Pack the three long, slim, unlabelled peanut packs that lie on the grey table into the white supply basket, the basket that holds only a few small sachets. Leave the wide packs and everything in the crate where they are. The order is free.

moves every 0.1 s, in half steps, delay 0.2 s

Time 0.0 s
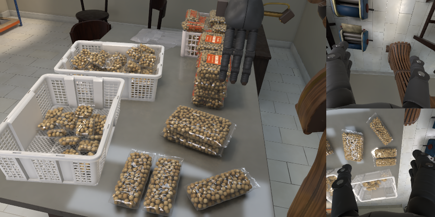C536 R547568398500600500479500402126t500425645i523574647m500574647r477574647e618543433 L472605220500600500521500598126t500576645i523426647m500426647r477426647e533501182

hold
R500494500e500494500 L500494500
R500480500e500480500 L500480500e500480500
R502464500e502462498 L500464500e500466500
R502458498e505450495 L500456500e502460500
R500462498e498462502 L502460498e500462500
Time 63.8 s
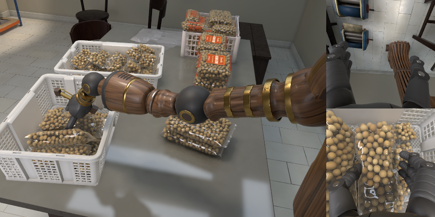C536 R424659453449582525508476597079t500451645i523548647m500548647r477548647e527598396 L472595220500600500520500598126t500576645i523426647m500426647r477426647e533491182

R502456500t500483499
R500438500t500490499
R502420498t500494499
R502410500t500499500
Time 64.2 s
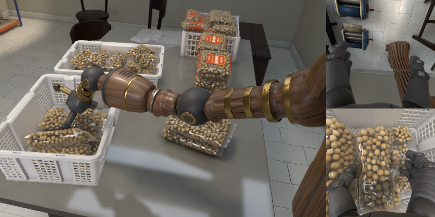C536 R424651453449582525508476597108t500436645i523562647m500562647r477562647e529600396 L472595220500600500520500598126t500576645i523426647m500426647r477426647e534491182

R500408504 L498500502
R497408506
R500412502
R502420498
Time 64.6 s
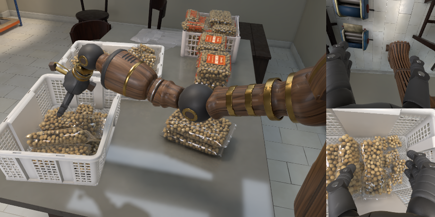C536 R424631454449582525508476597110t500435645i523562647m500562647r477563647e529597398 L472595221500600500521500598126t500576645i523426647m500426647r477426647e533491183

R502434498t500501500
R502456498
R498474498
hold
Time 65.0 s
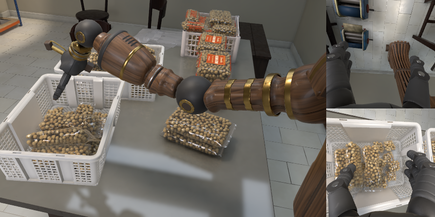C536 R425617453449582525508476597110t500435645i523562647m500562647r477563647e527593400 L472595220500600500521500598126t500576645i523426647m500426647r477426647e533491182

hold
hold
R502498498 L502498498
R498500498
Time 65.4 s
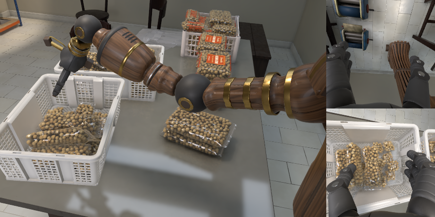C536 R425615454449582525509476597109t500436645i523562647m500562647r477563647e527592400 L472595221500600500521500598126t500576645i523426647m500426647r477426647e533491182

hold
hold
hold
hold
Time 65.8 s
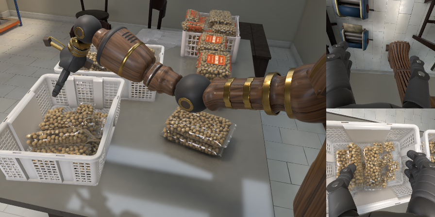C536 R424616453449582525508476597109t500436645i523562647m500562647r477563647e527592400 L472595220500600500520500598126t500576645i523426647m500426647r477426647e533491182

R502498500
R504498502
hold
R500500500
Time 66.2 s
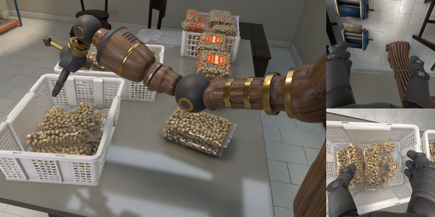C536 R425615453449582525508476597109t500436645i523562647m500562647r477563647e527592400 L472595221500600500521500598126t500576645i523426647m500426647r477426647e533491182

hold
hold
hold
hold
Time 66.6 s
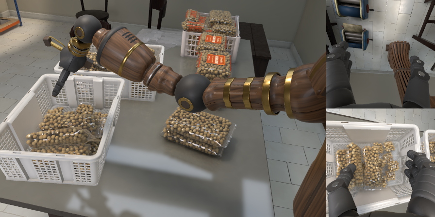C536 R425616453449582525508476597109t500436645i523562647m500562647r477563647e527592400 L472595221500600500521500598126t500576645i523426647m500426647r477426647e533491182

hold
hold
hold
R504496498
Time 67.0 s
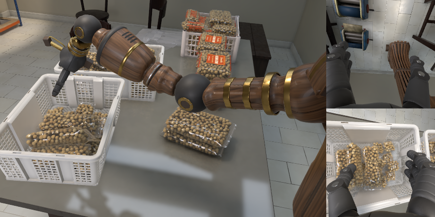C536 R424616453449582525508476597109t500436645i523562647m500562647r477563647e527592400 L471595221500600500521500598126t500576645i523426647m500426647r477426647e533491182

L502498498
R502500502 L498500500
L496500502
L498500502
